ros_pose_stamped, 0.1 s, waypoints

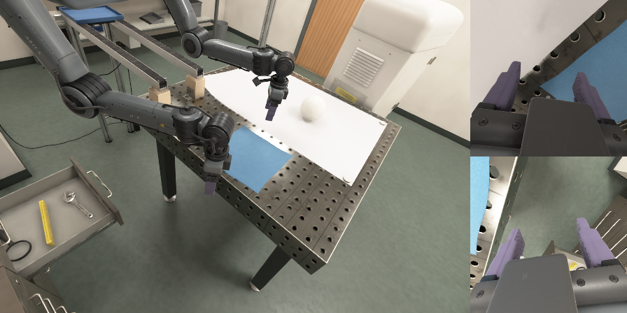R 540 -165 856, 0 0 -100, 34 -94 0, 75. L 587 248 898, 0 0 -100, 34 -94 0, 74. Base. Camera 701 -565 1425, -18 68 -72, 90 41 16
right_pose: {position: {x: 0.5399, y: -0.1653, z: 0.8560}, orientation: {x: 0.985, y: 0.172, z: 0.000, w: 0.002}}
right_gripper: {position: 0.0747}
left_pose: {position: {x: 0.5868, y: 0.2482, z: 0.8977}, orientation: {x: -0.985, y: -0.171, z: 0.001, w: 0.000}}
left_gripper: {position: 0.0742}
base: {forward: 0.0000, left: 0.0000, turn_left: 0.000}

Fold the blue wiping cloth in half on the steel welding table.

right_pose: {position: {x: 0.5426, y: -0.1553, z: 0.8607}, orientation: {x: 0.977, y: 0.212, z: 0.000, w: 0.001}}
right_gripper: {position: 0.0733}
left_pose: {position: {x: 0.5899, y: 0.2418, z: 0.8987}, orientation: {x: -0.978, y: -0.208, z: 0.001, w: 0.000}}
left_gripper: {position: 0.0740}
base: {forward: -0.0001, left: 0.0000, turn_left: 0.000}
